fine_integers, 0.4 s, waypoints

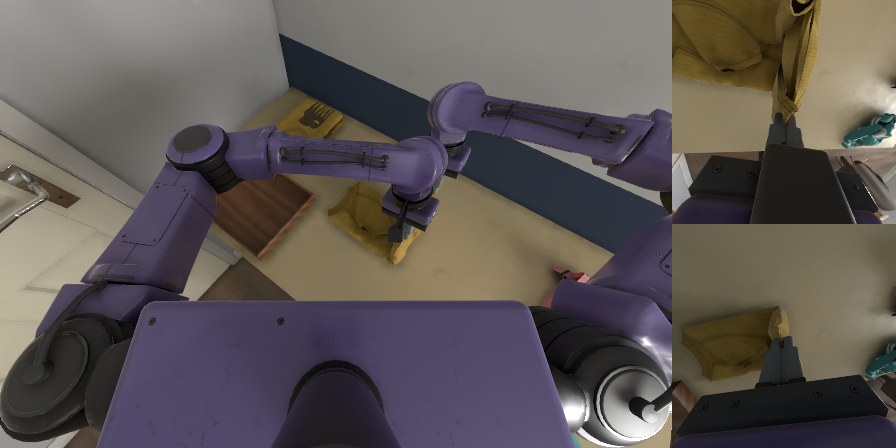R 429 -248 1001, -13 -18 -97, -57 -79 22, 4. L 308 -161 999, -13 -18 -98, -57 -79 22, 5. Base. Head 0 66. Camera 110 0 1481, 41 0 -91, 0 -100 0
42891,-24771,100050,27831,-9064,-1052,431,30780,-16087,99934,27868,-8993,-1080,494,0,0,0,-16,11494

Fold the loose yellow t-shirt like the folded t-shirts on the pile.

42074,-26144,100116,27713,-9518,-1086,0,30248,-17126,99877,27765,-9455,-1138,0,-1,0,187,-12,11485
